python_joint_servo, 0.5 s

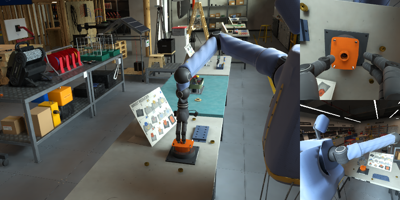R joints 106 51 -118 128 -71 -2 71, 585 -273 132, 1 2 -100, -5 100 2, 77, tips 0 -53 176, 15 46 178, -15 47 178. Torso joints 772. Base. Camera 282 1134 871, 31 -89 -33, -95 -31 -5
arm.servo_j([1.859, 0.896, -2.065, 2.236, -1.237, -0.027, 1.242])
arm.gripper.move(0.077)
arm.move_thumb(0.000, -0.053, 0.176)
arm.move_index(0.015, 0.046, 0.178)
arm.move_middle(-0.015, 0.047, 0.178)
torso.move(0.772)
base.move(0.000, 0.000, 0.000)

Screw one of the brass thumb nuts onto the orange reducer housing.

arm.servo_j([1.855, 0.765, -2.031, 2.263, -1.233, -0.011, 1.260])
arm.gripper.move(0.041)
arm.move_thumb(0.000, -0.033, 0.176)
arm.move_index(0.015, 0.031, 0.178)
arm.move_middle(-0.015, 0.027, 0.178)
torso.move(0.773)
